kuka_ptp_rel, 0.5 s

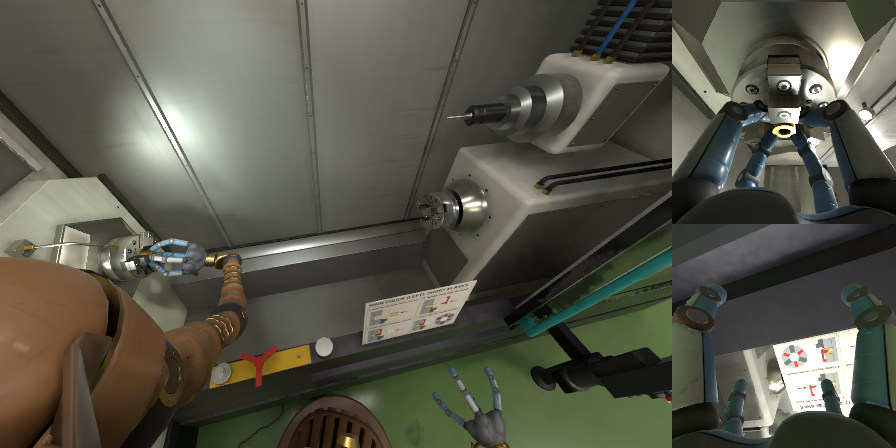R joints 15 -20 36 74 92 -70 -148, 378 -412 285, 87 35 -34, 9 58 81, 195, tips 0 -110 179, 110 0 179, 0 109 179, -109 0 179. L joints 35 26 5 43 -121 -88 69, 445 840 615, -40 81 43, -77 -5 -64, 32, tips 0 26 177, 26 0 177, 0 -25 178, -25 1 178. Torso joints 588. Base. Head 14 46. Camera 112 18 1334, 67 17 -72, 24 -97 0

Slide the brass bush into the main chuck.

R: PTP_REL {A1 -0.03, A2 0.06, A3 0.07, A4 -0.07, A5 -0.04, A6 -0.04, A7 0.01}
L: PTP_REL {A1 -0.61, A2 -0.13, A3 -0.07, A4 0.06, A5 0.28, A6 -0.52, A7 -0.41}
L: GRIP(36.8)
L: SET_thumb({thumb_x -2.0, thumb_y 25.4, thumb_z 12.5})
L: SET_index({index_x 33.9, index_y 0.4, index_z 19.4})
L: SET_middle({middle_x 0.0, middle_y -31.1, middle_z 16.9})
L: SET_ring({ring_x -29.2, ring_y -0.9, ring_z 15.4})
SET_base({forward 0.0, left 0.2, turn_left 0.06})
